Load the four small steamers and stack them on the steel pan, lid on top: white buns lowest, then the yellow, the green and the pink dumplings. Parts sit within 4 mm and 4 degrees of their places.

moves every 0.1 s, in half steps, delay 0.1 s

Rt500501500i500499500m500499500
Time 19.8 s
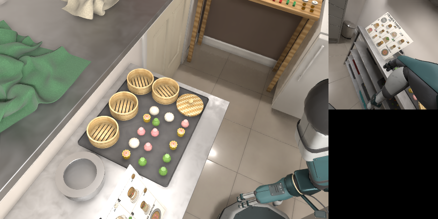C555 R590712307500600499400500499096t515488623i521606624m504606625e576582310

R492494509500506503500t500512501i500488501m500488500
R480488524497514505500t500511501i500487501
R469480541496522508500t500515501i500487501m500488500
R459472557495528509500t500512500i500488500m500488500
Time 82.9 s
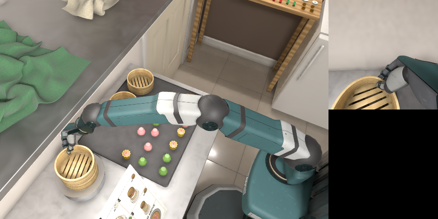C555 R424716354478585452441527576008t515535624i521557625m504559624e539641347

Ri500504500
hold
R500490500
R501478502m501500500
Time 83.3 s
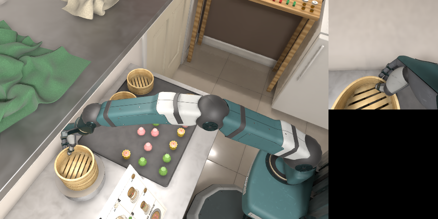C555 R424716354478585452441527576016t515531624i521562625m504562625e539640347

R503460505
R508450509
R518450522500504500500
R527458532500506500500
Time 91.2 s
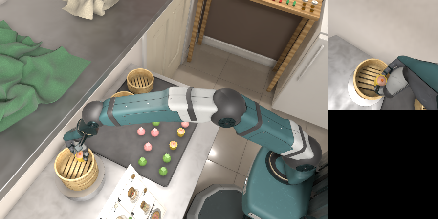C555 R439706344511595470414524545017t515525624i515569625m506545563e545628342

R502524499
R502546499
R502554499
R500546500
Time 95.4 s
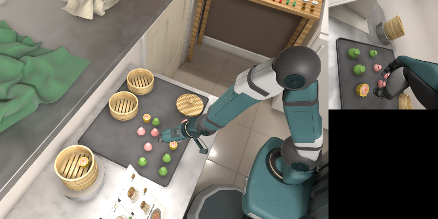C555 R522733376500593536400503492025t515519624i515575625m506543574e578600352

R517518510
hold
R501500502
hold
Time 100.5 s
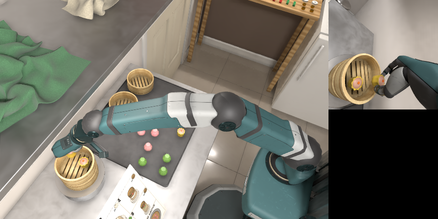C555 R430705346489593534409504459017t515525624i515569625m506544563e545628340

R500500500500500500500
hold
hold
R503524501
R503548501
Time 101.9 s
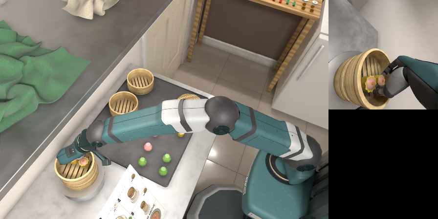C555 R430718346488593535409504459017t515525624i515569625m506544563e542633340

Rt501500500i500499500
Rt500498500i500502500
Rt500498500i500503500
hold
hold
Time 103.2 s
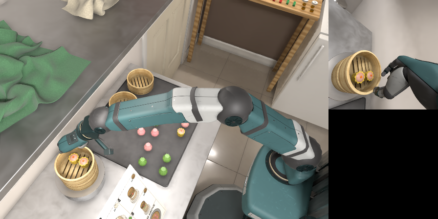C555 R437703353490595531405500469023t515520624i515573625m506543574e551621342

R550508555481532504500
R548512552481532504500
R548514552482532505500
R548514552482532505500
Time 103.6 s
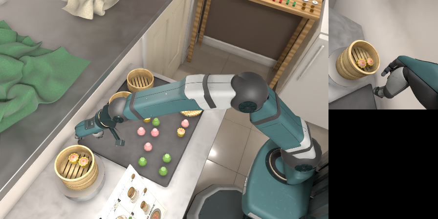C555 R447705363493598520401494492024t515520625i515573625m506543574e557614346

R545516551480534506500
R547518550480534506500
R547518550483532507500
R548516552483532507500
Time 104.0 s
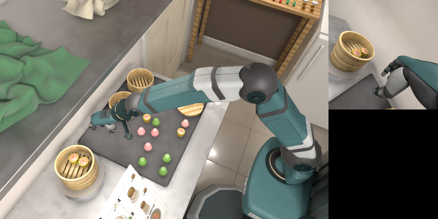C555 R457709373491599508402490517024t515520625i515573625m506543574e562610350

R548518549481532508500
R548520549481532508500
R547520550481532508500
R546520549481532508500
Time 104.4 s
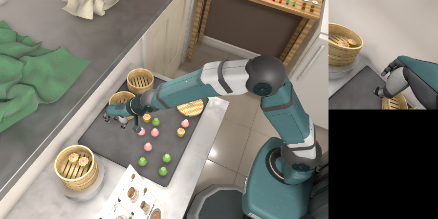C555 R467713382485599497410488541024t515520625i515573625m506543574e566608354

R547520548482532510500
R548520549482532510500
R547522548482532510500
R547524548482532510500
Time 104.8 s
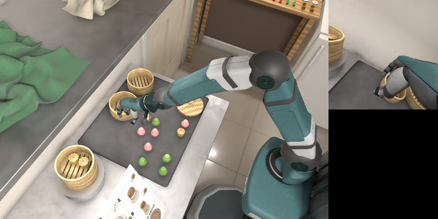C555 R476717391476596489423488563024t515520625i515573625m506543574e569607357

R547524548484532511500
R549524546484532511500
R549524546484532511500
R547524548485532513500
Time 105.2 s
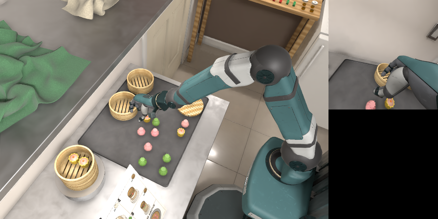C555 R485722400465592484441492580024t515520625i515573625m506543574e571607362

R547528548485532513500
R549530546485532513500
R552536547486530512500
R553544549490528510500
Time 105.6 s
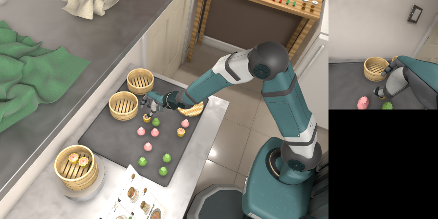C555 R495728409453586483461497592024t515520625i515573625m506543574e571610368

R544548543493520507500
R529546528497512502500
R516532516
hold
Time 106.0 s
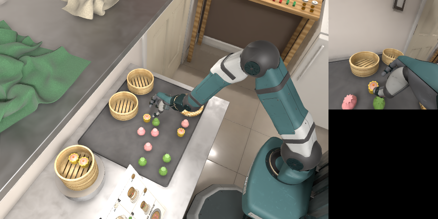C555 R501736416448584485471499596024t515520625i515573625m506543574e569615374

R502502503
R501500502
hold
R488512496500498500500
R465536488500494500500
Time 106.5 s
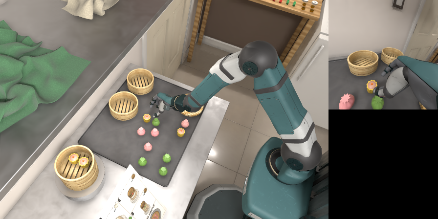C555 R501737416449585485471499596024t515520625i515573625m506543574e568616374

R459550487500494500500
R475546493501496502500
R494528499
R502512499
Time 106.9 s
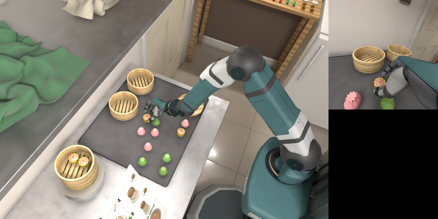C555 R495746414449584484467498594024t515520625i515573625m506543574e561623376

R500502500500500500500
hold
hold
Rt500506500i500496501
hold
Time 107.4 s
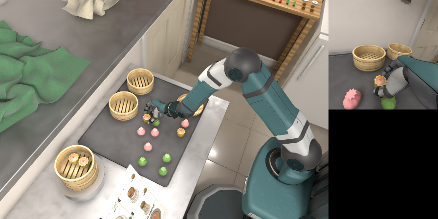C555 R495747414449584484467498594023t515520625i515573625m506543574e561623377

Rt500506499i500496500
Rt500506500i500493500
Rt500503499i500495499
Rt501507498i501492498m500501498
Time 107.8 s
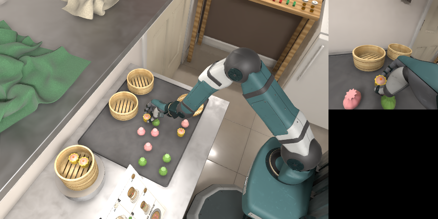C555 R495747414449584484467498594017t515525625i515570626m506543574e561623377

Rt501511497i502488497m500500497
Rm500500497
R500492500m500500497
R500480500m500500497
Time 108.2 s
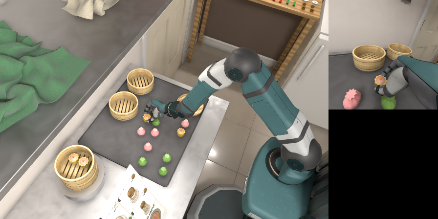C555 R495747414449584484467498594016t515525624i516568625m506543571e561623376

R490464490500498500500m500500497
R475452471500492500500m500500497
R457444452500488500500
R442440438500484500500m500500497
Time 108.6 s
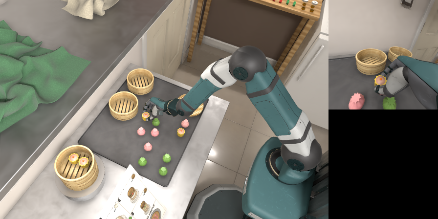C555 R491739410449584482464498593016t515525624i516568626m506543567e564617371

R434438429500482500500
R432438426500480500500m500500497
R431438424500482500500
R429440422500482500500
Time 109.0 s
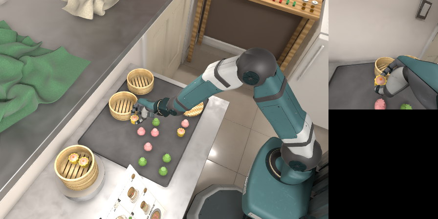C555 R478726396452584476452498588016t515525624i516568626m506543564e565611361

R429442422500482500500m500501499
R428442421500482500500
R430444420500482500500
R430444420500484500500
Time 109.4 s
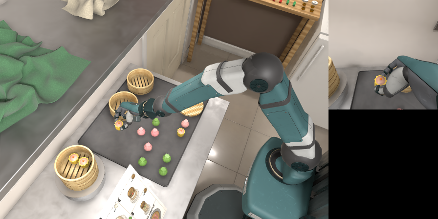C555 R464714380456585470441498581016t515525624i516568626m506544563e565609353

R428446421498484501500
R427448419498484501500
R429452418500484500500
R428454416500484500500
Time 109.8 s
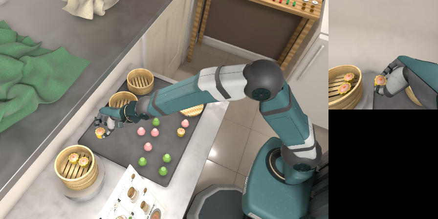C555 R449703364460584464432499573016t515525624i516568626m506544563e562610347

R426460417500484500500
R425470416498486501500
R428492421499486503500
R442524433499488503500
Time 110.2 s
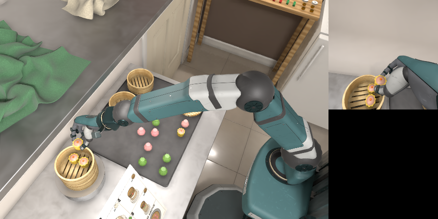C555 R434695346464585460424499565016t515525624i516568626m506544563e554616342

R459544455
R479550476498496501500
R494536492
R501518497
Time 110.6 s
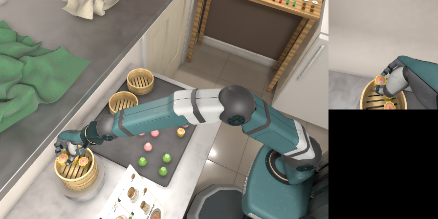C555 R427704338466585459421499562016t515525624i516568626m506544563e548624340

hold
R501500502500500500500
hold
R501512502
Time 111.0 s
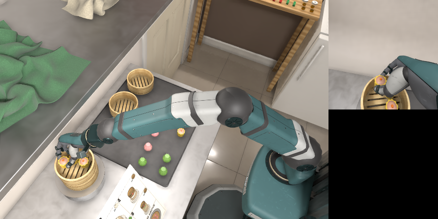C555 R427705338466584459421498562016t515525624i516568626m506544563e548624340

R503536501
R501552502
R500550500
R500540500
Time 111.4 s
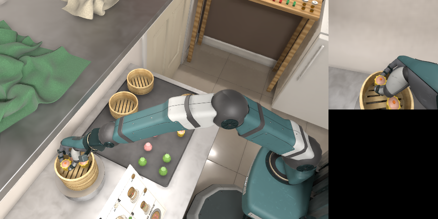C555 R427714338466584459421498562016t515525624i516568626m506544563e545628340

R502528499
R501516502
R501506502
Rt502511498m500501500
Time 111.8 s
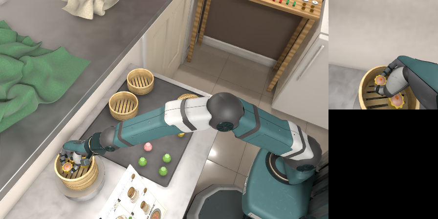C555 R427718338466584459421498562016t515525624i516568626m506544563e544630340

hold
hold
R500500500t500506499i500495499
Rt499500500i500499500m500499500
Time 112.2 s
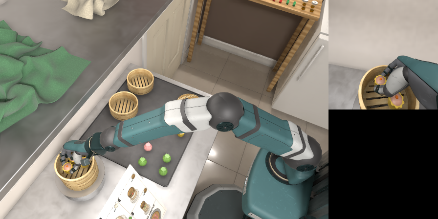C555 R427718338466584459421498562017t516525624i516569626m506545563e544630340

Rt499498500i500502500
Rt499496500i500503500
Rt500497500
hold
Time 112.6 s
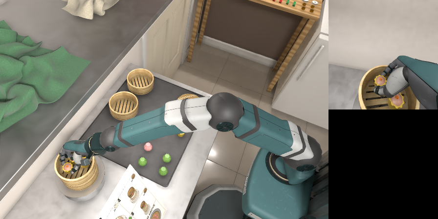C555 R427718338466584459421498562022t515521625i515572626m506544563e544630340

Ri500501500m500499505
Rm500500506
R500492500m500501507
R500480500m500500506
R503460501m500499505
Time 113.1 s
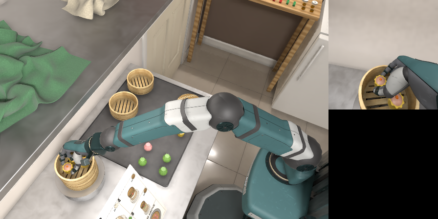C555 R427717338466584459421498562023t515521625i515572626m506544569e545629340

R507440503502500499500m500500502
R524432513504498499500m500500502
R551436528509496496500
R576454540514494493500
